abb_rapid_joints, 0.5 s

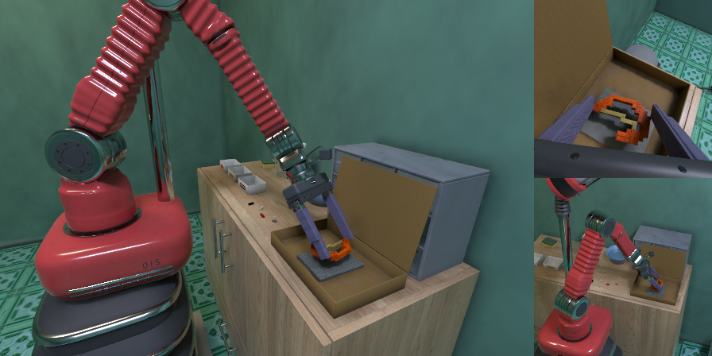R joints -70 27 121 99 -28 122, 340 495 821, 58 22 -78, 36 -93 1, 97. Camera 743 125 1164, -85 40 -33, 42 91 1
MoveAbsJ [-69.7,27.3,120.7,98.6,-28.4,121.8], vmax, fine, tool0;
g_MoveTo 97.5;

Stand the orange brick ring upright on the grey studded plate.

MoveAbsJ [-69.7,29.1,121.1,94.5,-28.1,126.5], vmax, fine, tool0;
g_MoveTo 88.0;
